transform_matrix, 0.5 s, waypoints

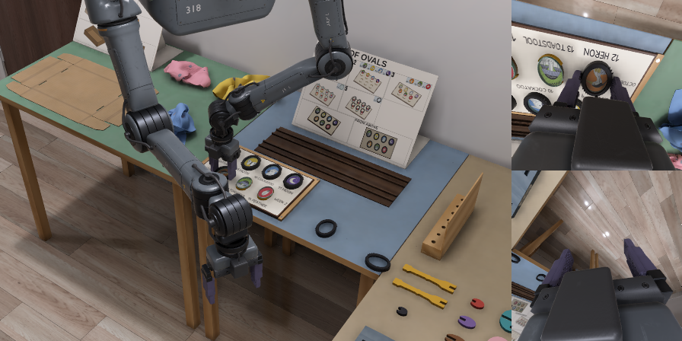R 537 -183 247, 0 0 -100, 0 -100 0, 94. L -79 51 28, 0 1 -100, -86 -51 0, 55. Base. Camera 1437 -554 1361, -70 33 -63, 43 90 0
right matrix: 1.000 0.000 0.000 0.537 0.000 -1.000 0.000 -0.183 0.000 0.000 -1.000 0.247; gripper: 0.094
left matrix: 0.506 -0.862 -0.002 -0.079 -0.862 -0.506 0.005 0.051 -0.006 -0.001 -1.000 0.028; gripper: 0.055
base: 0.000 0.000 0.000

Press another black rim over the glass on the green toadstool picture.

left matrix: 0.506 -0.863 -0.004 -0.079 -0.863 -0.506 0.004 0.051 -0.005 0.001 -1.000 0.039; gripper: 0.062
